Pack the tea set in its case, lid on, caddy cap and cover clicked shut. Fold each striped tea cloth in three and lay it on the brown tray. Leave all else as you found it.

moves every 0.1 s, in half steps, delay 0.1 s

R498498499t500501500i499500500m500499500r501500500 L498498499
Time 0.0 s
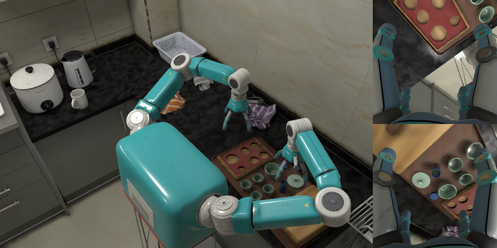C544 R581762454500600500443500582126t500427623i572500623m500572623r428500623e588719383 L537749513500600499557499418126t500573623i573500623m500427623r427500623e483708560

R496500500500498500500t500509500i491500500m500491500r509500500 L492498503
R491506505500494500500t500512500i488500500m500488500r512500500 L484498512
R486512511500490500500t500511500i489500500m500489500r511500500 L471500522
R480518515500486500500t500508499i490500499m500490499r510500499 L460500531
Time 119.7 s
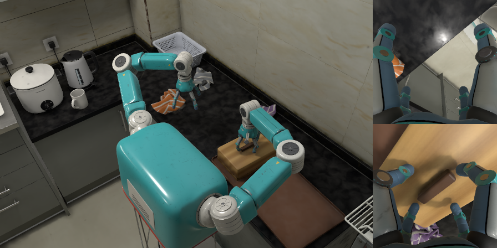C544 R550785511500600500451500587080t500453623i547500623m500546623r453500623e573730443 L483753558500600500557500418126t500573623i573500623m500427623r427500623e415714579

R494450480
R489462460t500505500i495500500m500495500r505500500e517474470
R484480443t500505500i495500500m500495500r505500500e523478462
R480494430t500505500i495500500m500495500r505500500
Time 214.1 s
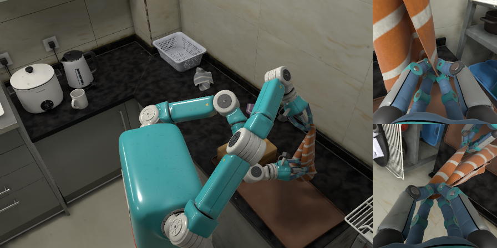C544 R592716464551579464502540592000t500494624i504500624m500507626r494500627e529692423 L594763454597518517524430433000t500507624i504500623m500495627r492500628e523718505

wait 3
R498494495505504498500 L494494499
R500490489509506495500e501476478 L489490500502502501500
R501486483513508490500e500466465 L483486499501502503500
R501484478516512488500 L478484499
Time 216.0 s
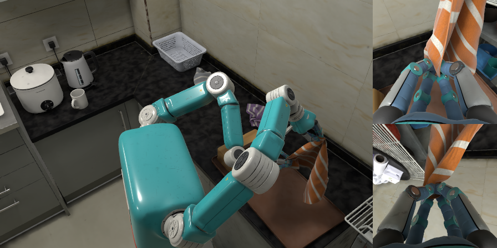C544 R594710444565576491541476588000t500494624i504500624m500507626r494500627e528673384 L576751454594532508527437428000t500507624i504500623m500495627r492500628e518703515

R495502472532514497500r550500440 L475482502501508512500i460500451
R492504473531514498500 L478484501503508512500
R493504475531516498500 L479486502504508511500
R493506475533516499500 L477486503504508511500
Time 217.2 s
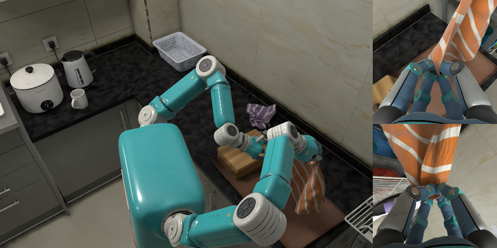C544 R589717429566572523564431533000t500495623i504500623m500507626r493500627e526677351 L562744456583556494527450418000t500507624i504500623m500495627r492500628e510692528

R488514482530512511500e491516461 L485488504505512513500
R488514482530512511500i459500448 L485488504505512513500
R486514483529512513500 L485490504505512513500
R488516484529512515500 L485492504505512513500
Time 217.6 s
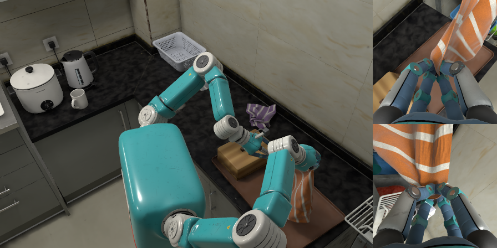C544 R587720426563570533572431511000t500495623i504500623m500507626r494500627e524681343 L559742457576564489524456413000t500507624i504500623m500495627r492500628e507691533

R488516484530512517500 L486492503505512513500
R488516484528512517500 L488492503507512514500
R487514485527512518500 L488492503507512514500
R489514486526512520500 L488492503507514514500
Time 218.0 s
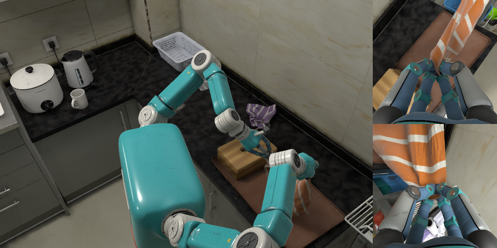C544 R584725423558569543579440489000t500495623i504500623m500507626r493500627e523686334 L556741457567572485520463409000t500507624i504500623m500495627r492500628e506691535

R488516488526512520500 L488492503507514514500
R488516488526512520500 L488492503507514514500
R488514488524512524500t500534468e491518476 L489492504509514515500
R488514488522510525500e491514481 L489494504509514515500
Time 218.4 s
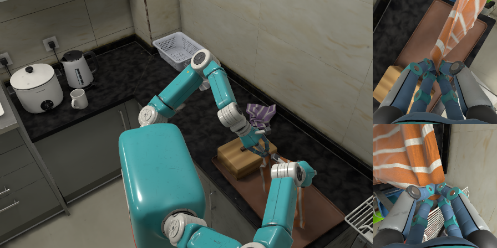C544 R581728421552567553585456471000t500495623i504500623m500506625r493500627e522692328 L554740458558580483514469406000t500507624i504500623m500495627r492500628e505691537

R489514491523510523500 L489494504509514515500
R489516491522510525500 L489494504509514515500
R490514489521510527500 L490494502509514515500
R491512492519510526500 L492494503509514515500
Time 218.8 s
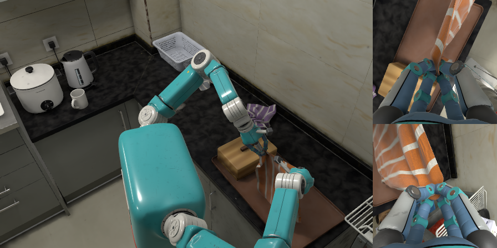C544 R578732419544566561589479459000t500495623i504500623m500506625r493500627e520695324 L552739458546587482507477403000t500507624i504500623m500495627r492500628e506692537

R491510492518510528500 L492494503509516515500
R492510492516510529500i458500449 L492494503509516515500
R492512492516510529500 L495494502509516515500
R492510492516510529500 L495496502511516514500
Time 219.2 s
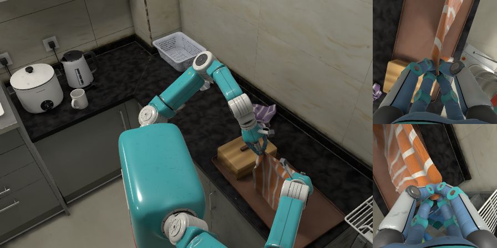C544 R576735418535565567587504451000t500495623i504500623m500506625r493500627e520699321 L550739459534592483497483401000t500507624i504500623m500495627r492500628e508693536

R494508493515510531500 L495496502511516514500
R496506494515510531500 L495494502511516516500
R496504494512508532500 L495496502511516516500
R496504494511508531500 L497496503511516514500
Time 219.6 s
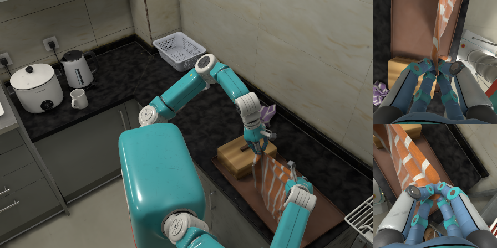C544 R574737417526563573580529447000t500495623i504500623m500506625r493500627e520702319 L549738459522597487487490401000t500507624i504500623m500495627r492500628e510694533

R497504497509508528500 L497496501510514513500
R499502497507506523500 L497496501509512510500
R500500496505504518500 L497498503508510508500
R499500497503502512500 L497498503505506504500
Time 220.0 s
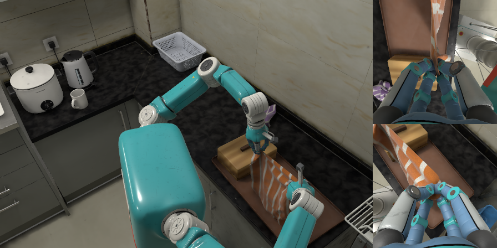C544 R574738417517562577568549446000t500495623i504500623m500506625r493500627e521703319 L548738459511599492476495403000t500507624i504500623m500495627r492500628e512696528

R499500497501502507500 L497498501503502503500
hold
hold
hold
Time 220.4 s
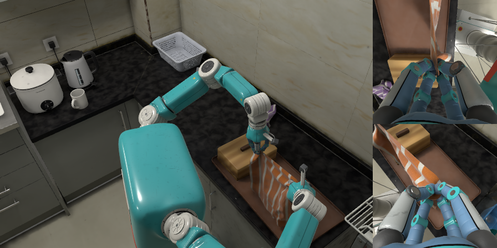C544 R573739417514561578564554446000t500495623i504500623m500506625r493500627e521704319 L548738459508599493474496404000t500507624i504500623m500495627r492500628e512696527

hold
hold
hold
hold
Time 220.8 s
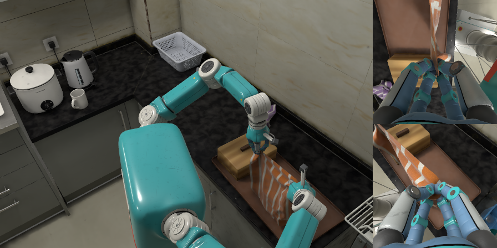C544 R573739417514561578564554446000t500495623i504500623m500506625r493500627e521704319 L548738459508599493473496404000t500507624i504500623m500495627r492500628e512696527

hold
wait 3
R493500495 L492500499
R485502489 L485502495
R477506483 L476502490
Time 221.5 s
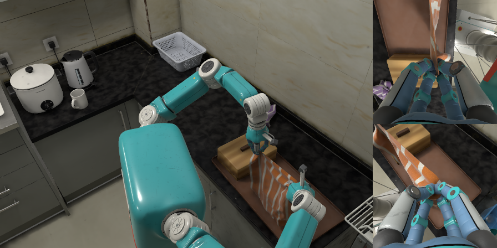C544 R572739416514561578564554446000t500495623i504500623m500506625r493500627e521704319 L547739459508599493474496404000t500507624i504500623m500495627r492500628e512696527

R471510481 L470504485501500498500
R466512478 L462506481
R464514478 L462508481e493488495
R479522484 L476516490
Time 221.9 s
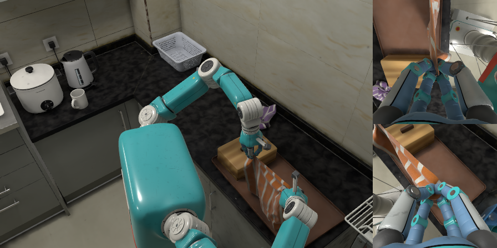C544 R566742413514561578564554446000t500495623i504500623m500506625r493500627e516707314 L541740455508599493473496404000t500507624i504500623m500495627r492500628e512695526

R496530494 L494526499
R515534506 L513534510
R523534512e524486519 L523534517
R529534515 L526532520
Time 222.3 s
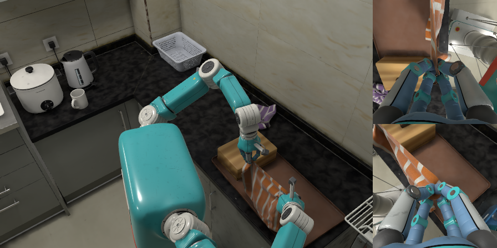C544 R566749413514561578564554446000t500495623i504500623m500506625r493500627e515709313 L541746455508599494473496404000t500507624i504500623m500495627r492500628e513696527

R530530515 L528530521
R533530514 L531530520
R533530514 L531530520
R532530516 L530530522
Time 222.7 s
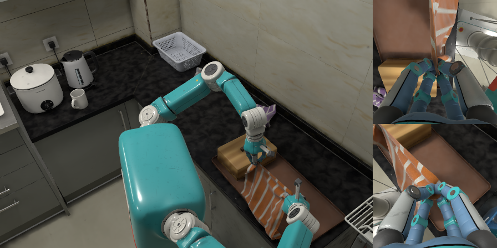C544 R572756416514561578564554446000t500495623i504500623m500506625r493500627e522707318 L547753459508599493473496404000t500507624i504500623m500495627r492500628e515701529

R532528516 L532528523
R532528516e537518521 L532528523
R532528516e536524518 L531530520
R530528515 L529528519
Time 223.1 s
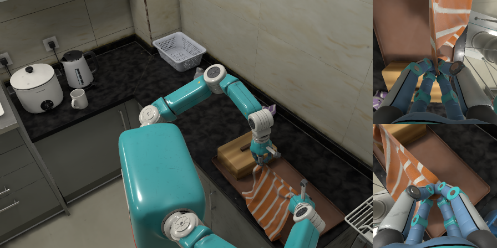C544 R579763420514562577564554446000t500495623i504500623m500506625r493500627e530708323 L554760463508599493473496404000t500507624i504500623m500495627r492500628e517706531

R529524515 L525524518
R521518511 L520518515
R515512506 L512512512
R508504501 L506504507
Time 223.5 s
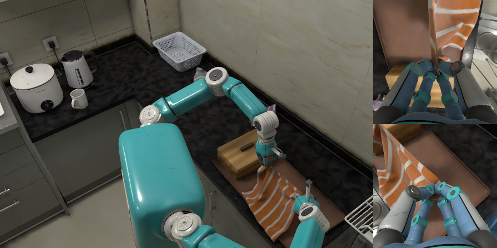C544 R585768423514562577564554445000t500495623i504500623m500506625r493500627e536711327 L560765466508599493473496404000t500507624i504500623m500495627r492500628e518710531

R503500499 L500500504
hold
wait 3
R505498502 L504498506
R513496506e511514505 L509498508
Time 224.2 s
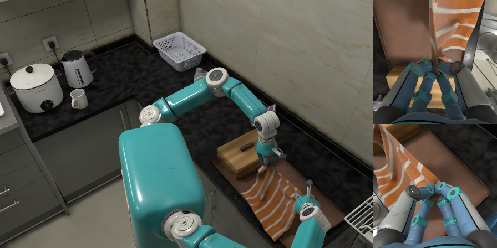C544 R585768423514562577564554445000t500495623i504500623m500506625r493500627e537712328 L560766466508599493473496404000t500507624i504500623m500495627r492500628e518710532

R518496508 L516498514
R522498510 L520498515
R525498513 L523498517
R525498513 L523498517
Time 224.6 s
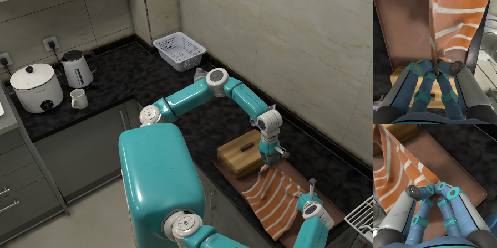C544 R589768425514562577564554445000t500495623i504500623m500506625r493500627e539714330 L564766468508599493473496404000t500507624i504500623m500495627r492500628e519711532

R519498511 L518498514
R515498506 L511496509
L506496507
Re503510499
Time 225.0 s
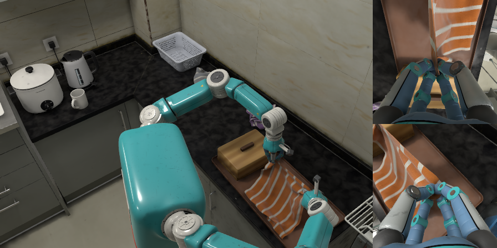C544 R593768428514562577564554445000t500495623i504500623m500506625r493500627e542715333 L568766470508599493473496404000t500507624i504500623m500495627r492500628e519712531

hold
hold
hold
hold
hold
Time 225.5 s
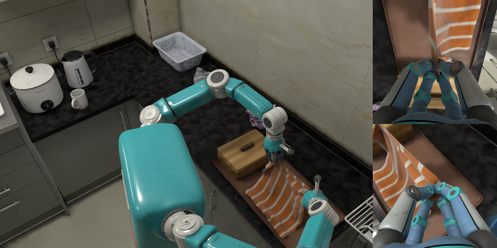C544 R593768428514562577564554445000t500495623i504500623m500506625r493500627e542716332 L568766470508599493473496404000t500507624i504500623m500495627r492500628e519713531

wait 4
R493498495 L492498499
R487500490 L485500495
R480500485 L476502490
R473504482500498500500 L471504485
R469510480 L468508484
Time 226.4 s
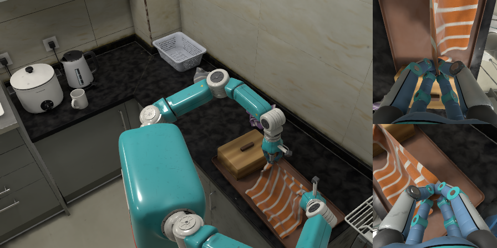C544 R591769426514562577564554445000t500495623i504500623m500506625r493500627e541716330 L566767469508599493473496404000t500507624i504500623m500495627r492500628e519712532

R468516479 L466514483
R468518479 L465520485502500501500
R468522479 L466522483
R468522479 L466522483501498503500e500496496
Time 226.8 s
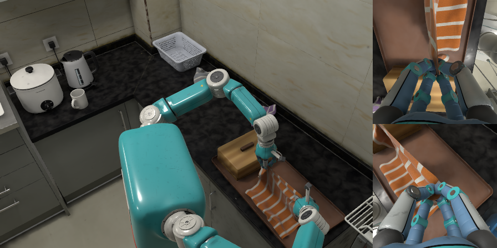C544 R584772423514561578564554446000t500495623i504500623m500506625r493500627e537717326 L559770465508599494473496404000t500507624i504500623m500495627r492500628e519712532

R468522479 L466522483e500496496
R468522479 L466522483e502502495
R468524479 L466522483e504508495
R468522479 L466522483499500502500e504508495
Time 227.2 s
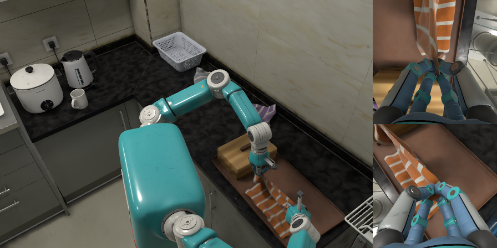C544 R577778419514562578564554446000t500495623i504500623m500506625r493500627e533718322 L552775461507600494474496404000t500507624i504500623m500495627r492500628e519712530

R468522479 L466522483e505510493
R468522479 L466522483502500501500e504506491
R468522479 L466522483502500501500
R468522479 L466522483
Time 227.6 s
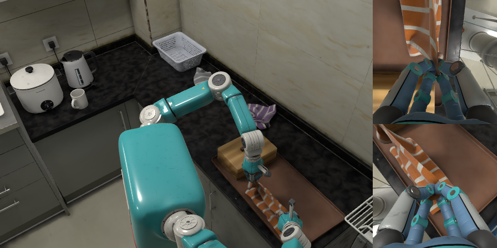C544 R570783415514562578564554446000t500495623i504500623m500506625r493500627e529719318 L545780457506600494474495404000t500507624i504500623m500495628r492500628e520714529

R468522479 L465522485
R471520481 L470522485499500502500
R475518482 L471518485
R480514485 L478514490
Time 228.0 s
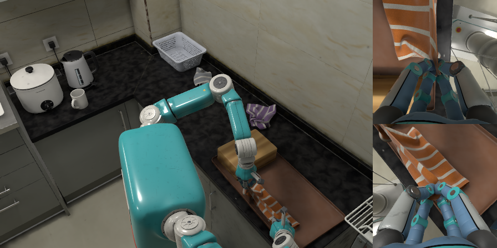C544 R563788411514562578564554446000t500495623i504500623m500506625r493500627e525720315 L538785453505600494473495404000t500507624i504500623m500495628r492500628e521716526

R485510489 L484510493
R492504494 L490504498
hold
hold
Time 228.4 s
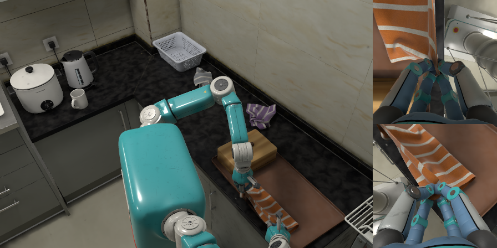C544 R560790409514562578564554446000t500495623i504500623m500506625r493500627e523721313 L535788452504600494473495404000t500507624i504500623m500495628r492500628e522716524

hold
hold
R506504501 L502504505501500503500
R512510503501498498500 L508510508499500506500
R516516507503496499500 L515516511497498507500
